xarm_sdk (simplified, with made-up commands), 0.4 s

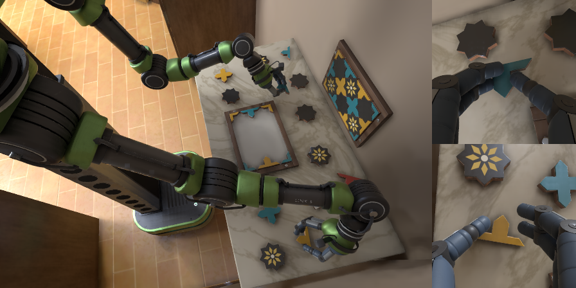R 557 -465 891, -55 11 -83, -10 97 20, 30, tips 0 -24 145, 12 23 147, -12 23 147. L 661 86 902, 67 2 -74, -23 -95 -23, 12, tips 0 16 145, 12 -9 144, -12 -18 147. Camera 382 -495 1670, -2 46 -89, 98 -18 -12
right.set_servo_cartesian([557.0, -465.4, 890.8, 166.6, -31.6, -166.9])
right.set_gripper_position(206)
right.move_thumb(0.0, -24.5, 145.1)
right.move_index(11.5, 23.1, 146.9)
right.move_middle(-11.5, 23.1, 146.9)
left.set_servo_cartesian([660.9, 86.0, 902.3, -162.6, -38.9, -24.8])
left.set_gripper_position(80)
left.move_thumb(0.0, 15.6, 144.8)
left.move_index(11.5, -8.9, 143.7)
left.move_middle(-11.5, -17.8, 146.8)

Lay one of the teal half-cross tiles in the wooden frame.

right.set_servo_cartesian([556.7, -465.5, 890.9, 166.6, -31.6, -166.9])
right.move_thumb(0.0, -23.8, 144.9)
right.move_index(11.5, 23.4, 147.0)
right.move_middle(-11.5, 23.4, 147.0)
left.set_servo_cartesian([607.3, -6.4, 911.6, -163.0, -39.4, -23.4])
left.set_gripper_position(0)
left.move_thumb(0.0, 11.6, 143.7)
left.move_index(11.5, -10.7, 144.3)
left.move_middle(-11.5, -8.8, 143.8)
